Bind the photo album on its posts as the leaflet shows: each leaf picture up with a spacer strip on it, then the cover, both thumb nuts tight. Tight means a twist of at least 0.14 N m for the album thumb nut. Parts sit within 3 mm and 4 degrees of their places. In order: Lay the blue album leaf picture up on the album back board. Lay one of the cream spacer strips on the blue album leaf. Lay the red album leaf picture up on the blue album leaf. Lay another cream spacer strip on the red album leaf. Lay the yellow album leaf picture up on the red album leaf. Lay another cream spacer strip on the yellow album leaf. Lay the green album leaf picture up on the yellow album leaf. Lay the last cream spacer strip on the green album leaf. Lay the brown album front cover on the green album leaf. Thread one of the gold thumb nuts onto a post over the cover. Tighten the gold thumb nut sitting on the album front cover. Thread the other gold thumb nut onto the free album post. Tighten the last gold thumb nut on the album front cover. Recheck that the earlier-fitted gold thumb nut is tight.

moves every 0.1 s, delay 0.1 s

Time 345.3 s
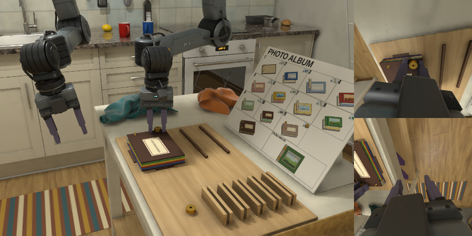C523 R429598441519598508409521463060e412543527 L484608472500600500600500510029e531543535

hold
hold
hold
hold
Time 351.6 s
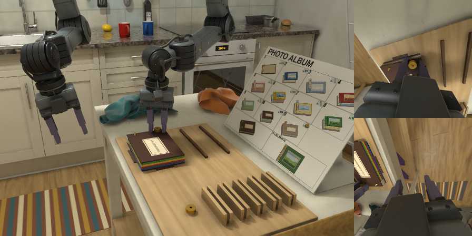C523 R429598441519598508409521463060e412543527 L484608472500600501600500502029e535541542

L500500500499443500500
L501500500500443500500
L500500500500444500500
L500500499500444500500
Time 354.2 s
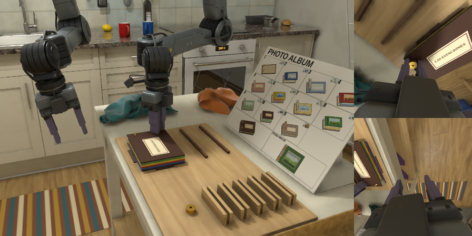C523 R429598441519598508409521463060e412543527 L484608472500600500451500413021e532543536

L499500500500532500500
L500500500500543500500
L500500500500550500500
L500500499500553500500
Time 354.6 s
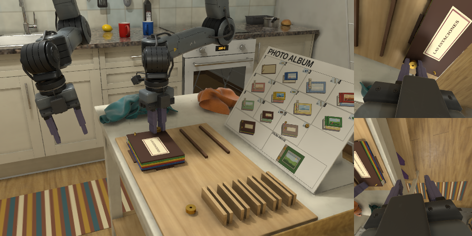C523 R429598441519598508409521463060e412543527 L484608472500600500414500448021e534542538

L500500499500554500500
L500500499500554500500
L500500499499554500500
L500500499499554500500
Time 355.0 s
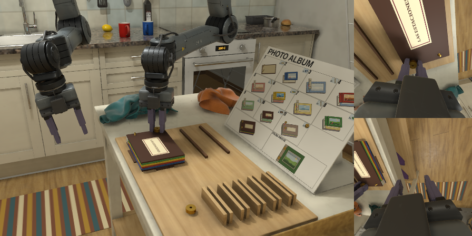C523 R429598442519598508409521463060e412543527 L484608472500600500404500528021e537541541

L500500499500553500500
L500500499500554500500
L500500500500554500500
L499500500500554500500
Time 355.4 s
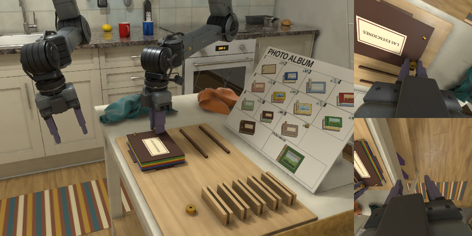C523 R429598441519598508409521463060e412543527 L484608472500600500466500594021e538540543

L499500500500553500500
L500500500500553500500
L500500500500554500500
L500500500500554500500
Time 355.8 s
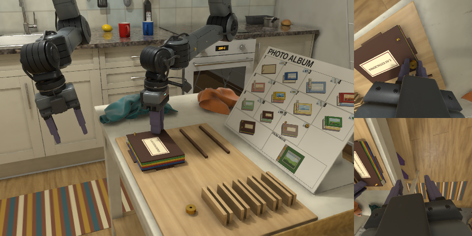C523 R429598441519598508409521463060e412543527 L484608472500600500546500589021e538540543

L500500500500554500500
L500500500500554500500
L500500500500554500500
L500500500500554500500
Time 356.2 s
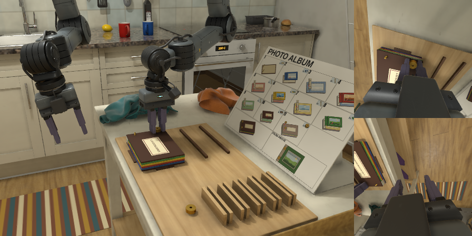C523 R429598441519598508409521463060e412543527 L484608472500600500596500526021e536541541

L500500500500555500500e494501493
L499500500501555500500
L499500500501553500500
L499500499500546500500
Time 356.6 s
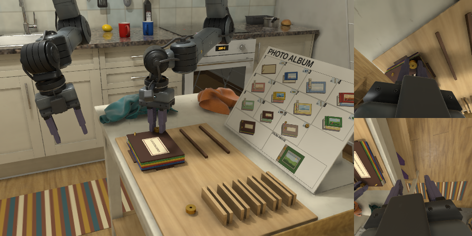C523 R429598441519598508409521463060e412543527 L484608472500600500585500447022e534542537

L500500500500537500500
L500500500500521500500
hold
hold
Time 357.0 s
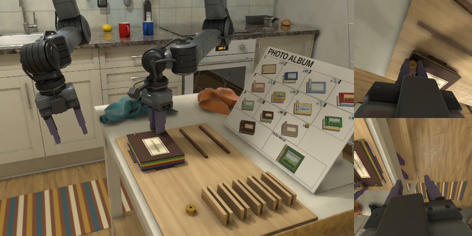C523 R429598441519598508409521463060e412543527 L484608472500600500561500421021e533543534

L500500500500500500510
hold
hold
hold
hold
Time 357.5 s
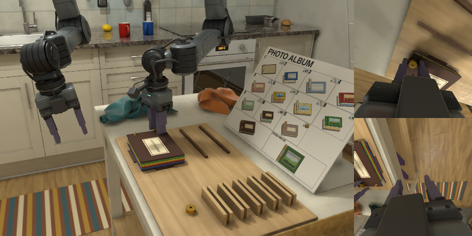C523 R429598441519598508409521463060e412543527 L484608472500600500561500421031e533543534

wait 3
L500496500500488500500
L500490499500474500500
L501485495500464500500e477497523
L504484486500458500509e476498516
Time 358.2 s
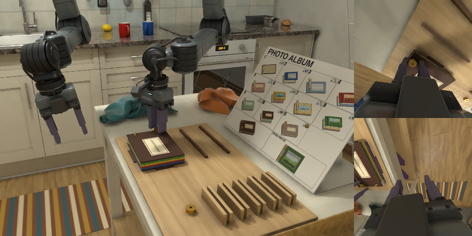C523 R429598441519598508409521463060e412543527 L484606472500600500575500434031e529542538

L509490468500456500500e478501496
L513497451500456500500
L515501441500455499500
L516502438499455499500
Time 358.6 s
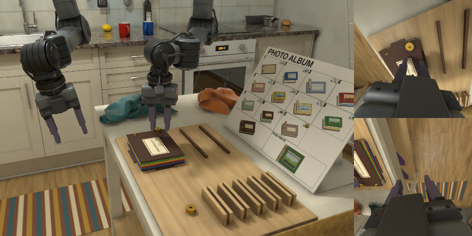C523 R429598441519598508409521463060e412542527 L488602456499600501600500503040e517544532

L516502438499456499500
L517503438499456500500
L516503437499455500500
L516503437499455499500
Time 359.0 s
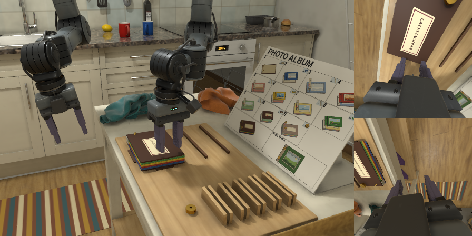C523 R429598441519598508409521463060e412542527 L495603429499600501575500566040e517544511

L517503437499456499500
L517503438499456500500
L515502444499455500500
L513502452499456499500
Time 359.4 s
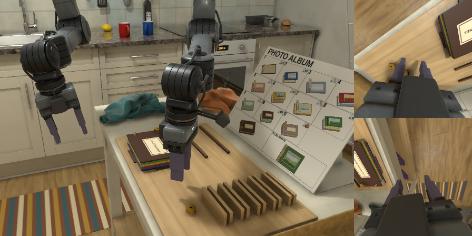C523 R429598441519598508409521463060e412542527 L502605402499600501516499599040e517538487

L510502466499462499500
L506501479499470499500
L503500491500483499500
L501500497
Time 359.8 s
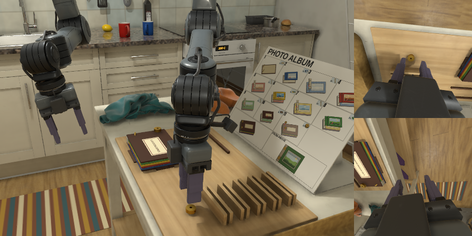C523 R429598441519598508409521463060e412542527 L506606389500600500464500593040e516532477

hold
hold
L500504500
L500509500
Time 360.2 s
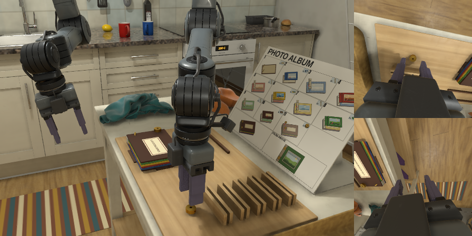C523 R429598441519598508409521463060e412542527 L506605388500600500463500593040e516532476

L500513500
L500515500
L500515500
L500513500
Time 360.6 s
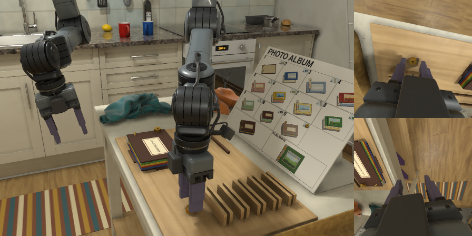C523 R429598441519598508409521463060e412542527 L506611389500600501463500593040e516531475

L500509500
L500506500
hold
hold
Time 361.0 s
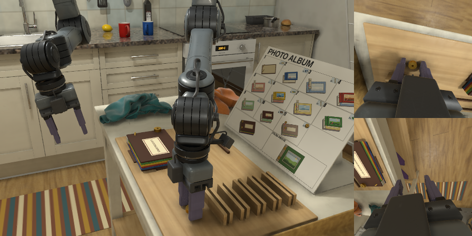C523 R429598441519598508409521463060e412542527 L506616389500600501463500593040e516530473

L500500500499500500460
hold
hold
hold
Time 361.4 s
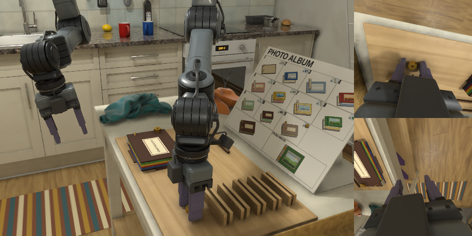C523 R429598441519598508409521463060e412542527 L506615389500600500463500593030e516531474

hold
hold
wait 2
L500494500500491500500
L500486500500481500500
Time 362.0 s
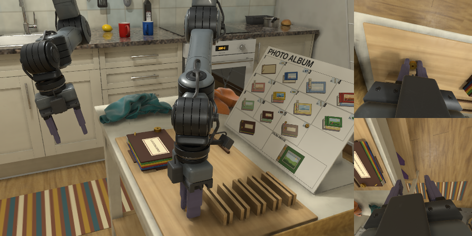C523 R429598441519598508409521463060e412542527 L506615389500600500461500592021e515531474

L499477502501476500500
L497471507501474500500
L490476521500471500500
L483486535500468500500
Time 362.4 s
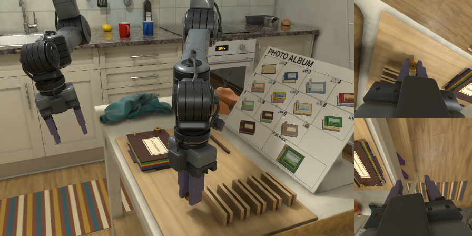C523 R429598441519598508409521463060e412542527 L505604391500600500430500571021e514535482

L478495546501468500500
L476499551501468500500
L475501553501468500500
L475501554501468500500e508509534
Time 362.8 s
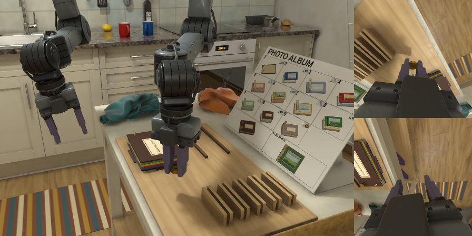C523 R429598441519598508409521463060e412542527 L495602411500600500404500529021e515542500

L475501553500468500500e512506529
L474501553500468500500
L475501554501468500500
L476501554501467500500
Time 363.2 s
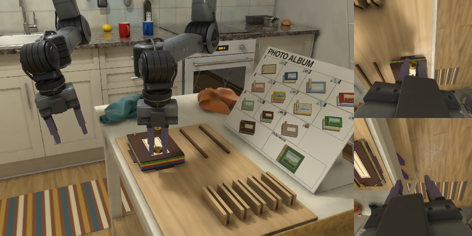C523 R429598441519598508409521463060e412542527 L484602434500600499402500480021e521544512

L476501553501467500500
L477501551501468500500e519500509
L481502542499470501500e514500514
L486503531497473501500e509500518
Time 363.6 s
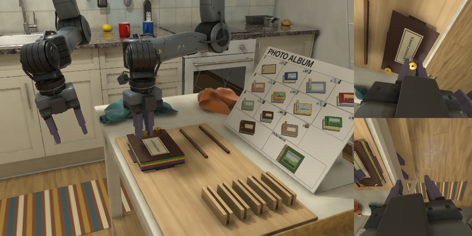C523 R429598441519598508409521463060e412542527 L475602454500600499419499441021e528544515

L491502519497477502500e504499515
L495501510498481502500e501500511
L497501504499488501500e500500506
L499501501499495500500
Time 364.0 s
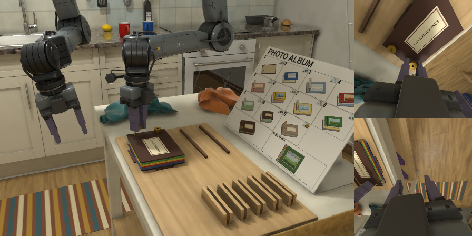C523 R429598441519598508409521463060e412543527 L470603464498600495448495415021e530544522

L500500500500498500500
hold
hold
hold
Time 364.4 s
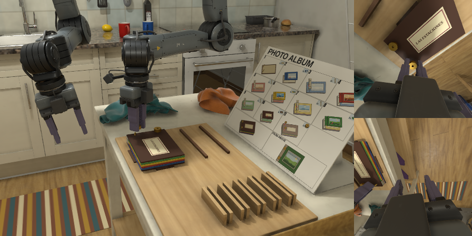C523 R429598441519598508409521463060e412543527 L470603464498600495450495413021e530544521

L498502501501500500500
L496504503502500499500
L494506504503500499500
L495508503504500499500
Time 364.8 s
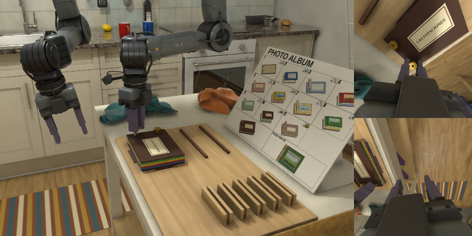C523 R429598441519598508409521463060e412543527 L469604465499600497450497413021e529544521

L497507503
L499506501
L500505500
L499504500
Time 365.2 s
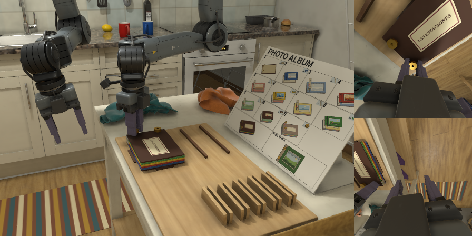C523 R429598441519598508409521463060e412543527 L468607466500600500450500413021e524544523

hold
hold
L499501500500516500500
L499501500500534500500
